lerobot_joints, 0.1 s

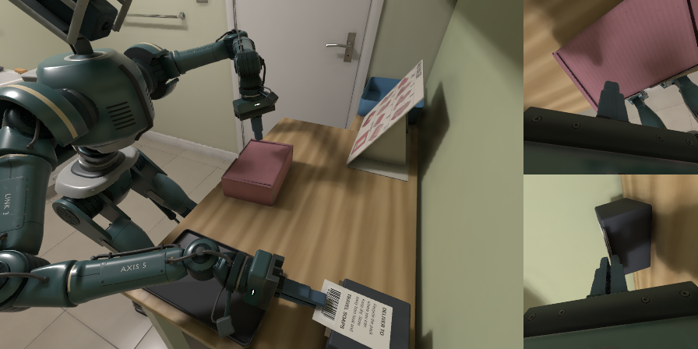R joints 45 54 -52 89 -8 -30 168, 678 -363 80, 98 -5 -17, -17 4 -99, 4. L joints 103 29 -93 100 96 -89 21, 465 85 128, 11 0 -99, -76 -64 -8, 0. Torso joints 287. Base. Camera 643 -589 509, -20 77 -61, 97 23 -2
{"right_j1.pos": 44.7, "right_j2.pos": 53.9, "right_j3.pos": -51.9, "right_j4.pos": 88.5, "right_j5.pos": -7.9, "right_j6.pos": -29.9, "right_j7.pos": 167.7, "right_grip.pos": 3, "left_j1.pos": 103.3, "left_j2.pos": 29.0, "left_j3.pos": -93.5, "left_j4.pos": 99.9, "left_j5.pos": 95.9, "left_j6.pos": -88.7, "left_j7.pos": 20.7, "left_grip.pos": 0, "t1.pos": 287.2, "forward.pos": 0.0, "left.pos": 0.0, "turn_left.pos": 0.0}

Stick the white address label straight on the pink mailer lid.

{"right_j1.pos": 44.9, "right_j2.pos": 53.9, "right_j3.pos": -52.0, "right_j4.pos": 88.6, "right_j5.pos": -7.7, "right_j6.pos": -30.0, "right_j7.pos": 167.5, "right_grip.pos": 0, "left_j1.pos": 104.4, "left_j2.pos": 26.9, "left_j3.pos": -93.9, "left_j4.pos": 94.1, "left_j5.pos": 97.8, "left_j6.pos": -89.7, "left_j7.pos": 38.4, "left_grip.pos": 0, "t1.pos": 286.3, "forward.pos": 0.0, "left.pos": 0.0, "turn_left.pos": 0.0}
